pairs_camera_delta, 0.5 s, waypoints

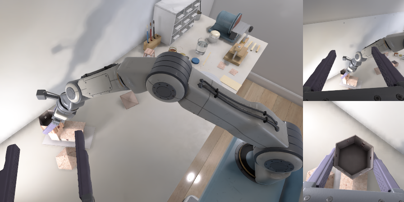R -373 77 758, -66 45 60, 4 -78 62, 69. L -153 67 303, -29 -73 62, 96 -19 22, 80. Camera 1530, 10 -62 -78

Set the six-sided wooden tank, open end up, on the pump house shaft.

R: position x=-1 y=+1 z=+2 grip=-4 | L: position x=+0 y=+0 z=+0
